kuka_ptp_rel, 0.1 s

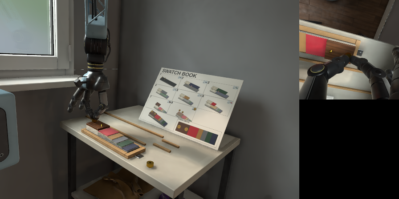R joints -10 46 19 106 -25 32 -48, 647 265 879, 0 0 -100, -4 100 1, 0, tips 0 -12 176, 30 106 171, 0 10 178, -30 106 171. Torso joints 568. Camera 70 -338 1158, 83 50 -24, 53 -84 9

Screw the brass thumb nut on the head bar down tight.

PTP_REL {A1 -2.43, A2 -0.32, A3 -2.99, A4 -0.13, A5 3.74, A6 -0.33, A7 9.00}
SET_index({index_x 0.0, index_y -1.5, index_z 0.8})
SET_ring({ring_x 0.0, ring_y -1.5, ring_z 0.3})
